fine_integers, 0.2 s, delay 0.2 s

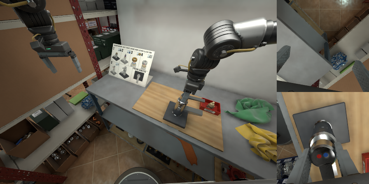R 460 -263 182, 0 0 -100, 86 -52 0, 40. L 542 327 309, 0 0 -100, 0 100 0, 110. Base. Camera 132 -3 544, 72 -3 -70, -4 -100 0
45975,-26294,18214,-27344,-15464,-79,4029,54180,32743,30888,0,-31414,12,11000,0,0,0

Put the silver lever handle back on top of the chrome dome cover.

46005,-26286,17235,-27354,-15467,-73,2952,54192,32738,30886,0,-31414,9,11000,23,2,-1
